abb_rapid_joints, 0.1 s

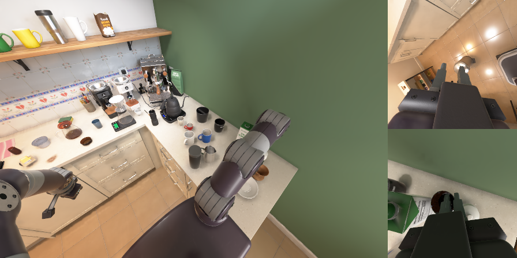R joints 87 46 20 70 58 19 -78, 153 -790 180, 30 -51 -80, -87 -49 -1, 11. L joints -1 18 32 95 -52 24 2, 508 253 217, 32 32 -89, -64 -62 -45, 30. Torso joints 867. Base. Head -40 46. Camera 3 -55 844, 53 -44 -72, -64 -77 0
T_ROB_R: MoveAbsJ [87.1,46.0,20.0,70.5,58.2,19.0,-78.2], vmax, fine, tool0;
T_ROB_R: g_MoveTo 10.9;
T_ROB_L: MoveAbsJ [-0.7,17.6,32.0,95.4,-52.2,24.1,1.5], vmax, fine, tool0;
T_ROB_L: g_MoveTo 30.3;
Set_torso [866.9];
Set_base [0.0,0.0,0.0];
Set_head [-40.0,46.1];

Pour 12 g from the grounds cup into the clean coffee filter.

T_ROB_R: MoveAbsJ [89.2,31.3,27.9,78.6,67.4,20.3,-89.7], vmax, fine, tool0;
T_ROB_R: g_MoveTo 0.0;
T_ROB_L: MoveAbsJ [-0.7,17.6,32.1,95.4,-52.3,24.0,1.7], vmax, fine, tool0;
